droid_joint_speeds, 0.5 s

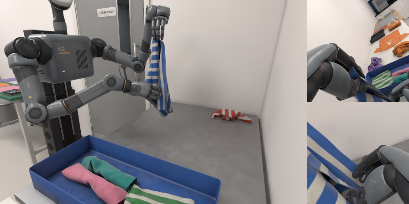R joints 19 12 -38 110 8 -44 90, 585 97 1036, 18 90 -40, 98 -20 1, 26, tips 17 26 124, 25 68 125, 6 68 125, -14 68 121. L joints 53 34 9 105 88 -100 -14, 563 148 1290, 14 -39 -91, -31 86 -41, 0, tips 17 -47 120, 24 -57 124, 6 -57 124, -13 -53 121. Torso joints 690. Base. Camera 977 -627 1260, -46 83 -32, 87 48 0

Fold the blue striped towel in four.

[0.08, -0.02, -0.03, 0.00, -0.03, -0.06, 0.07, 0.86, 0.003, 0.025, -0.005, 0.000, -0.014, -0.004, 0.000, -0.005, -0.002, 0.001, -0.014, 0.000, 0.00, 0.00, 0.00, 0.00, 0.00, 0.00, 0.00, 1.00, 0.000, 0.000, 0.000, 0.000, 0.000, 0.000, 0.000, 0.000, 0.000, 0.000, 0.000, 0.000, 0.001, 0.000, 0.000, 0.000]
